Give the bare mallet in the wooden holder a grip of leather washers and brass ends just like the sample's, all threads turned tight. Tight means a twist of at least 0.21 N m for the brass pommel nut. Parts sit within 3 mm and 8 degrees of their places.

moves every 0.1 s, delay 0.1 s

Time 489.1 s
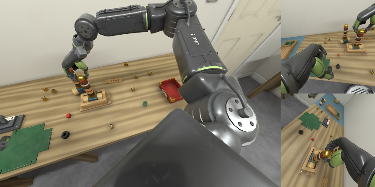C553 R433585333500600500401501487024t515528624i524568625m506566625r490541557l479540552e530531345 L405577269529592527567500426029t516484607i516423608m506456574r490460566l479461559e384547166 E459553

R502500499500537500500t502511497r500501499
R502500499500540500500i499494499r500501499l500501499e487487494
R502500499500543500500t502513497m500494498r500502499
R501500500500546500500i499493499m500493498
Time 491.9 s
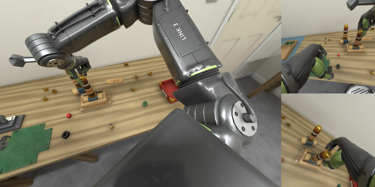C553 R433585332501600500468500595042t515518624i524576626m506575625r490540565l479539559e508516333 L405577269529592527567500426029t516484607i516423608m506456574r490460566l479461559e384547166 E459553

R501499500499447501500e543513519
R501499501499453501500
R501499501500457501500e526511509
R501499501500460501500
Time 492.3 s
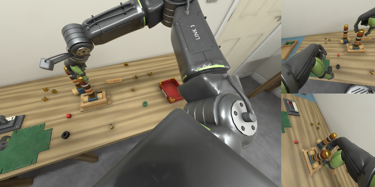C553 R433585332501600500412501547042t515518624i524576626m506575625r490540566l479539559e525520341 L405577269529592527567500426029t516484607i516423608m506456574r490460566l479461559e384547166 E459553

R501498500500463500500
R501499500499464500500e505517506
R500499501499463500500
R500499501500462501500
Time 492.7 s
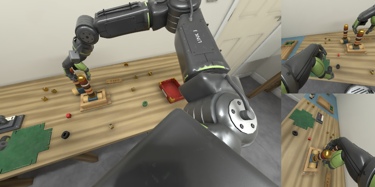C553 R433585333501600500400501492042t515518624i524576626m506575625r490540566l479539559e531526344 L405577269529592527567500426029t516484607i516423608m506456574r490460566l479461559e384547166 E459553

R501499500500460501500
R501499499500456500500e475520500
R500499499500451500500
R500499498500447500500
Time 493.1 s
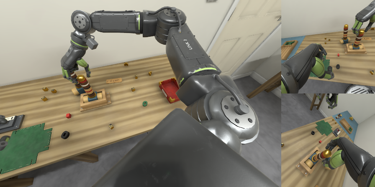C553 R433584333501600500424501435042t515518624i524576626m506575625r490540566l479539559e525537346 L405577269529592527567500426029t516484607i516423608m506456574r490460566l479461559e384547166 E459553

R500500498500445500500e446510483
R500499499500444500500
R501498499501445500500
R502499499501461500500
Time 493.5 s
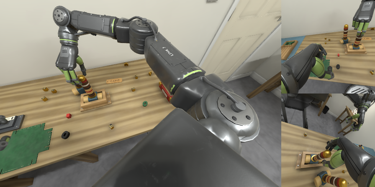C553 R432585332500600500497500400042t515518624i524576626m506575625r490540566l479539559e503542339 L405577269529592527567500426029t516484607i516423608m506456574r490460566l479461559e384547166 E459553

R502499499500484500500
hold
hold
hold
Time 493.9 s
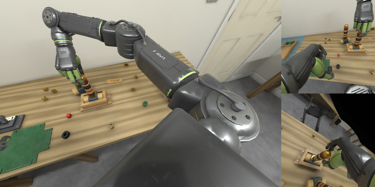C553 R433585332500600499521499402042t515518624i524576626m506575625r490540566l479539559e493543332 L405577269529592527567500426029t516484607i516423608m506456574r490460566l479461559e384547166 E459553

hold
R501499499501500500500t500505500i500494500m500495500
hold
Rt500505500i500494500m500495500
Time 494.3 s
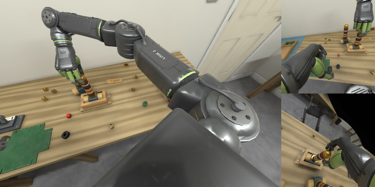C553 R432585332500600500521500402037t515521624i524572626m506572625r490540566l479539559e493542332 L405577269529592527567500426029t516484607i516423608m506456574r490460566l479461559e385547166 E459553

Rt500504500i500494500m500495500
Rt500504500i500494500m500495500
Rt500504500i499499500m500495500
Rt500501499i499497499m500499499
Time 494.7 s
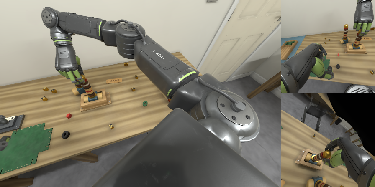C553 R432585332500600500521500402027t515525625i524567626m506567626r490540566l479539559e493542332 L405577269529592527567500426029t516484607i516423608m506456574r490460566l479461559e384547166 E459553

Rt500507498i499495498m500497498r500500499l500500499
Rt501512497i499492498m500494498r500500497l500500497
Rt501514497i499492498m500493498l501500497
R501498500500507500500r500500497e504498503
R501499501501528500500i499492498r500500497l501501498
R502499501501547500500l501501498e548499528
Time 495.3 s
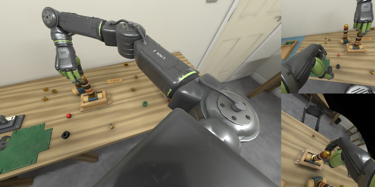C553 R432585332500600500517500401025t515526624i524566625m506566625r490540563l479539556e494542333 L405577269529592527567500426029t516484607i516423608m506456574r490460566l479461559e385547166 E459553

R503499501500554501500r500500497l500500498e556496527
R503499501500555501500l500500498
R502499500500554501500r500501497l500500498e550488513
R501499500500552501500
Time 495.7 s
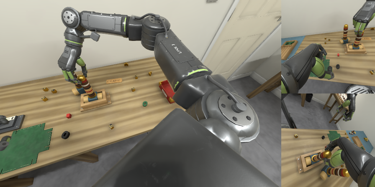C553 R432585333501600501445502416025t514526624i524566625m507567625r490540559l479540554e515541344 L405577269529592527567500426029t516484607i516423608m506456574r490460566l479461559e384547166 E459553

R502499500500547501500t503513497l500501498e531471500
R502500500500542501500r499501498
R502500500500538500500
R502500501500537500500
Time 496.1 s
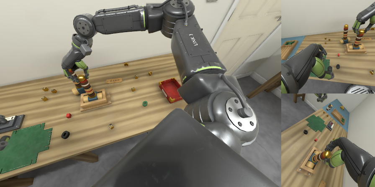C553 R432585332500600501404500472025t514526624i524566625m507567625r490541557l479541551e529529345 L405577269529592527567500426029t516484607i516423608m506456574r490460566l479461559e384547166 E459553

R502500501500536500500
R502500500500537500500e490477490
R502500500501539500500t504513496r500501500l500501500e486493495
R502501501501542500500e480503498
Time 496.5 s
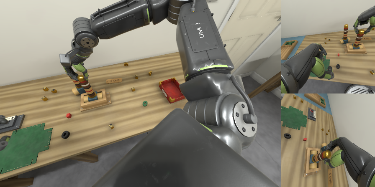C553 R432585332500600500403500526025t514526624i525565625m506567625r490542556l478541551e529518341 L405577269529592527567500426029t516484607i516423608m506456574r490460566l479461559e384547167 E459553

R501500501500546500500
R501500500500551500500
R501500500500555500500e453489479
R501500500500556500500
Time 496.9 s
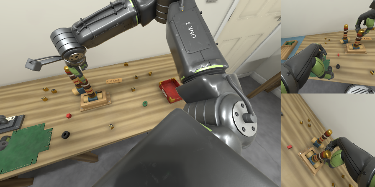C553 R432585332500600500442500581025t516526624i524565625m506566625r490543556l478542551e517516337 L405577269529592527567500426029t516484607i516423608m506456574r490460566l479461559e384547166 E459553

R501499500501555500500
R501499500501555500500e456506476
R501499499500543500500
R501499499500520500500
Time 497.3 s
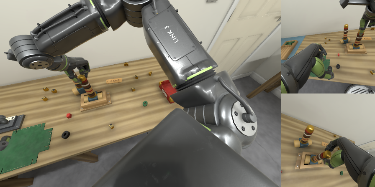C553 R433585333500600501522499598025t515525624i524565625m506565625r490543556l478542551e498516328 L405577270529592527567500426029t516484607i516423608m506456574r490460566l479461559e384547167 E459553

R501499500499505500500
hold
hold
Rt502507499i499497499m500497499
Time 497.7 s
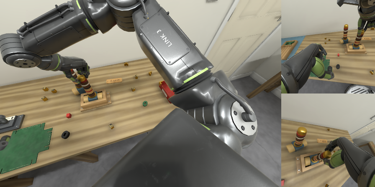C553 R433585332501600501539499592025t515526624i524565625m506566625r490543556l478542551e494517325 L405577269529592527567500426029t516484607i516423608m506456574r490460566l479461559e384547167 E459553

Rt499500500i500499500m500499500
Rt500498500i500502500m500502500
Rt500496500i500504500m500504500
Rt501493500i500510500m500509500r500499502l500499501
Ri500508500m500508500r500499504l501498505
Rt500498500m500505500l500499503
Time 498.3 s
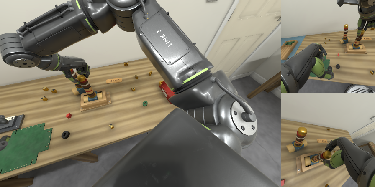C553 R432585332500600501539499592035t514521624i524571625m506571625r490542557l478542551e494517325 L405577269529592527567500426029t516484607i516423608m506456574r490460566l479461559e384547166 E459553

Rm500501500r500499506l501498503
R502499500500488500500l501498503
R503499500500466500500r500499505
R503499500500450500500r500500502e537491519
